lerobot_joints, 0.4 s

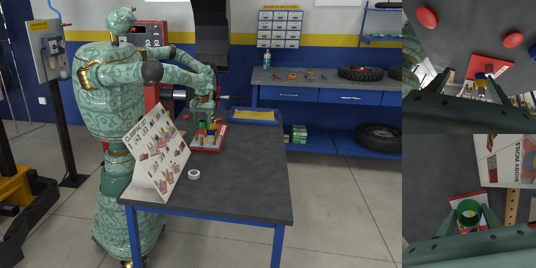R joints 107 14 -116 84 -99 82 -51, 504 -63 154, 0 -1 -100, -100 -4 0, 55. L joints 92 75 -107 100 142 -69 118, 417 328 123, 1 -58 -82, 100 1 0, 82. Torso joints 370. Base. Camera 813 -1387 723, -21 89 -41, 97 23 -1
{"right_j1.pos": 107.3, "right_j2.pos": 14.0, "right_j3.pos": -116.4, "right_j4.pos": 83.5, "right_j5.pos": -98.5, "right_j6.pos": 81.5, "right_j7.pos": -51.4, "right_grip.pos": 50, "left_j1.pos": 92.0, "left_j2.pos": 75.5, "left_j3.pos": -107.4, "left_j4.pos": 99.7, "left_j5.pos": 141.8, "left_j6.pos": -68.9, "left_j7.pos": 117.8, "left_grip.pos": 74, "t1.pos": 370.2, "forward.pos": 0.0, "left.pos": 0.0, "turn_left.pos": 0.0}

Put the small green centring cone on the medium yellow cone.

{"right_j1.pos": 107.4, "right_j2.pos": 14.1, "right_j3.pos": -116.4, "right_j4.pos": 83.6, "right_j5.pos": -98.5, "right_j6.pos": 81.5, "right_j7.pos": -51.5, "right_grip.pos": 41, "left_j1.pos": 92.0, "left_j2.pos": 75.4, "left_j3.pos": -107.4, "left_j4.pos": 99.7, "left_j5.pos": 141.7, "left_j6.pos": -68.9, "left_j7.pos": 118.0, "left_grip.pos": 74, "t1.pos": 370.3, "forward.pos": 0.3, "left.pos": 85.1, "turn_left.pos": 0.1}
